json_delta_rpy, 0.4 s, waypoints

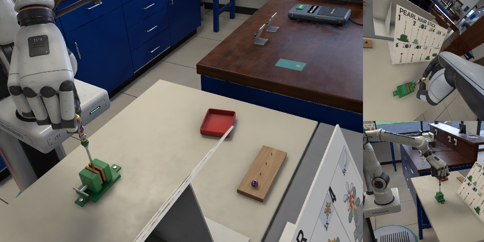R 495 -159 185, 0 1 -100, 73 -68 -1, 7, tips 25 46 155, 25 87 157, 9 62 105, -14 57 93, -31 55 84. Camera 992 -451 579, -49 62 -61, 82 57 -8

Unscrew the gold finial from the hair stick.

{"arm": {"position": {"x": -0.6, "y": 1.2, "z": 0.8}, "rotation": {"roll": -0.9, "pitch": 0.2, "yaw": -35.1}, "grip": 0.04, "thumb": {"thumb_x": 0.1, "thumb_y": -0.4, "thumb_z": 0.0}, "index": {"index_x": -0.1, "index_y": -0.6, "index_z": -0.1}, "middle": {"middle_x": -0.1, "middle_y": 0.1, "middle_z": 0.3}, "ring": {"ring_x": 0.0, "ring_y": -0.1, "ring_z": -0.7}, "little": {"little_x": 0.3, "little_y": -0.1, "little_z": -0.1}}}
